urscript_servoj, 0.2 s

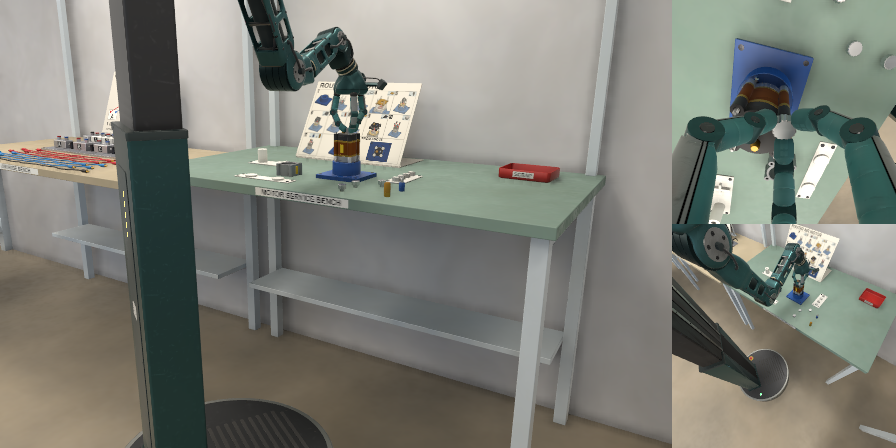R joints -37 22 92 -15 -77 -159, 478 267 1001, 0 -1 -100, -97 -25 0, 16, tips 0 -16 151, 14 8 152, -15 9 151. Torso joints 826. Base. Camera -300 -1185 1166, 43 86 -26, 89 -45 0
servoj([-0.6496, 0.3837, 1.6072, -0.2598, -1.3442, -2.7740])
rq_move(227)
set_thumb([0.000, -0.016, 0.151])
set_index([0.014, 0.008, 0.152])
set_middle([-0.015, 0.009, 0.151])
set_torso([0.826])
set_base([0.000, 0.000, 0.0000])

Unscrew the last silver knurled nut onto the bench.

servoj([-0.6404, 0.3776, 1.6194, -0.2146, -1.3303, -2.8392])
rq_move(253)
set_thumb([0.000, -0.007, 0.147])
set_index([0.000, 0.000, 0.144])
set_middle([-0.001, 0.001, 0.143])
set_base([0.000, 0.000, -0.0004])
